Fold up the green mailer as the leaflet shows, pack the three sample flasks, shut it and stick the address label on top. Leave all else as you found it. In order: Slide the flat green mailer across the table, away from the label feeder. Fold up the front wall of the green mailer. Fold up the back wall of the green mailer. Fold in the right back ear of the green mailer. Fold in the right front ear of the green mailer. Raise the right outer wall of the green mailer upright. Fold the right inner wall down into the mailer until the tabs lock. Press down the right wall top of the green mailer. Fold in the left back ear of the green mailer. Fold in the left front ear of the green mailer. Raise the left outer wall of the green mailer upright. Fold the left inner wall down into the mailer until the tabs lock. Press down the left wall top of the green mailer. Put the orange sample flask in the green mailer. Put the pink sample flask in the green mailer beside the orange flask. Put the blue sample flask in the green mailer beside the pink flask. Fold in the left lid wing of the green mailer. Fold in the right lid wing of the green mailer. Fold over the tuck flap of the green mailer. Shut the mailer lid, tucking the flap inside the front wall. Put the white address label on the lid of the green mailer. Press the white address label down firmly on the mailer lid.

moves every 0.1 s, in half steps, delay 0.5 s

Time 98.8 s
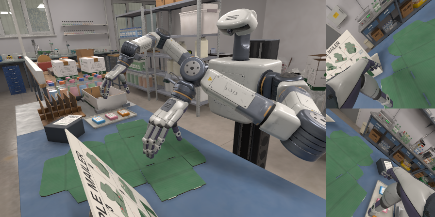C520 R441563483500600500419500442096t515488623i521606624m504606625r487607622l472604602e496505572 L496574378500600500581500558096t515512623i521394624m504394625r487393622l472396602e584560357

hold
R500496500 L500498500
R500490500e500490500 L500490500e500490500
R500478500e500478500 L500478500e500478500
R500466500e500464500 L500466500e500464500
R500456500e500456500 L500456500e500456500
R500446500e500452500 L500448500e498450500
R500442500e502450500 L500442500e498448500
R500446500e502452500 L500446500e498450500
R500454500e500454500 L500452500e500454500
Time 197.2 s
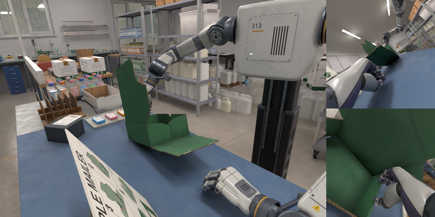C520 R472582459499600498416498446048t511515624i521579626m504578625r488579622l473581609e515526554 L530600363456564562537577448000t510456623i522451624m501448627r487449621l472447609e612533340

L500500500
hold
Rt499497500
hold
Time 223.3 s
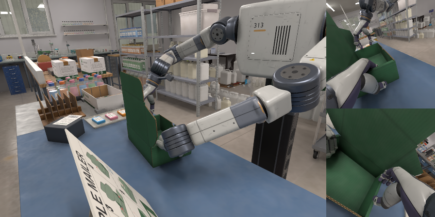C520 R475582456500600499415500447047t516517624i521579626m503579625r488579622l473581609e512528550 L507599406521590538544527414011t518466625i521442624m504437624r487440621l473434609e578534370

Rt500502500i500498499m501501500 L502448501488496509500t500498500i500501500m500501500r500501500l500501500
Rt499508499i500495499m500500499 L497444497481494517500
Rt499510499m500499499 L492442492475492524500
L487446489474492529500
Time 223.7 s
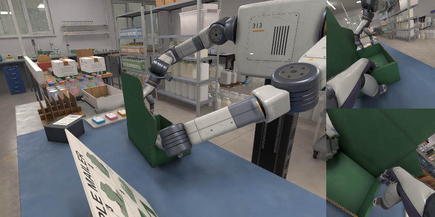C520 R474582455501600500415501447051t517513624i521579626m504577625r488579622l473581609e512528550 L507598406522590538546525415026t515474624i521433625m504433625r487432622l473430609e578534370

Rt499507500m501498500 L488458484476494528500
Rt499505500i500501500 L494478477480494521500
Rt499504500i500502500m501499500 L500494473487496513500
Rt499503500 L500504482494498508500
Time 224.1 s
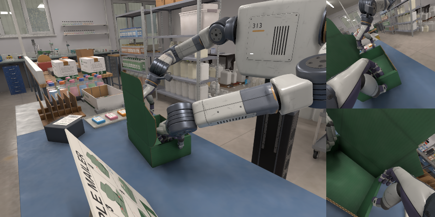C520 R474582455502600500415501447048t516514624i521575625m503578625r488579622l473581609e512528550 L507587406513595529547520414024t515473624i521434625m504434625r487433622l472431609e584527357

Rt499502501i500502501 L496504493499500502500
L496504499
hold
Rt499503500
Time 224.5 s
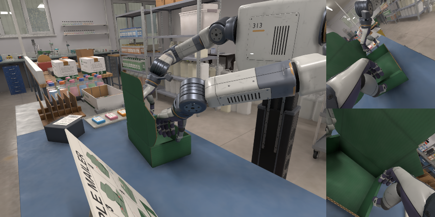C520 R475582455501600500415501447047t516514624i521575625m503579625r488579622l473581609e512528550 L506580402495599514549514414023t515472624i521434625m504434625r487433622l472431609e590516347

hold
Rt499502500 L496504499
hold
L496504499
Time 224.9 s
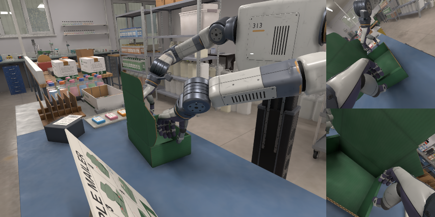C520 R475582455502600500415501447049t516514624i521577626m503578625r488579622l473581609e512528550 L506580400493599512548514414023t515472624i521434625m504434625r487433622l472431609e592515345

L496504499
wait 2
L493510498500502500500
L489518496500504500500
L489524498
L491524498
R499522502 L496524499
R499516502 L497530497
R498510500 L497534497m500498502
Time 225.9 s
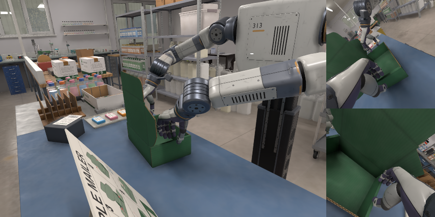C520 R475582455501600500415501447049t516514624i521577626m503578625r488579622l473581609e512528550 L506580400493599512548514414023t515472624i521434625m504434625r487433622l472431609e592516346

R498504499 L499538494
R497494497 L500540492i500500501m500497504
R497486497 L502540491
R497488497t500499501i500501500m500500501 L502540491
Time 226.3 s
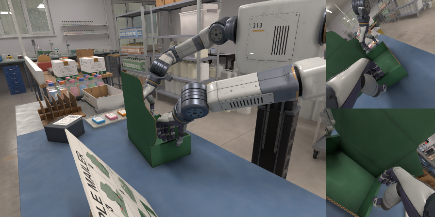C520 R475582455501600500415501447049t516514623i521577626m503579625r488579622l473581609e512528550 L505583400492599513547515413023t515472624i521434625m504435623r487433622l472431609e591518347

Lm499493508
Lm499492509
Lm499490510
Lm499489511
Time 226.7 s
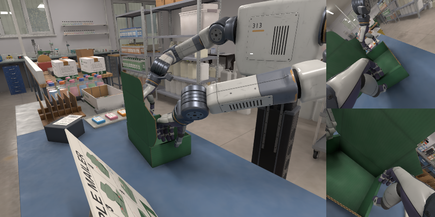C520 R475582456501600499415501447047t515516624i521577626m504578625r488579622l473581609e512528551 L504584400491599514546516413022t515472624i521434625m505438620r487433622l472431609e591519347

Lm499487511
R493504496
R492506494 Lm498486510
Lm498485510
Lm498485509
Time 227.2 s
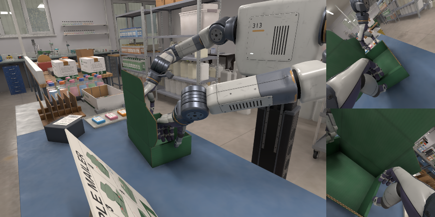C520 R475580456501600499415500447048t515515625i521578626m504578626r488579622l473581609e512526551 L504584401491599514546516413020t515472624i521434626m504441619r487433622l472431609e591519347

R493504496 Lm499484509
hold
Li500500499
R493500498 L500536492m498485509
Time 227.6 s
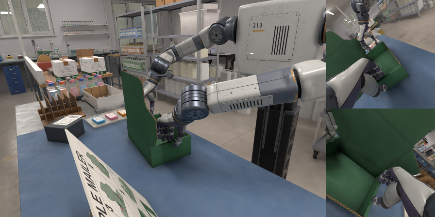C520 R475580456501600499415500447048t515515625i521578626m504578626r488579622l473581609e512527551 L504584401491599514546517413020t515472624i521434626m504440621r487433622l472431609e591519347

R496490499 L499526496
R496484501501498498500t500494500i500506500m500506500r500506500l500506500 L498516499m498484509
R499482504501494498500 L498510499m498484508
R498484507501490498500 L496506501
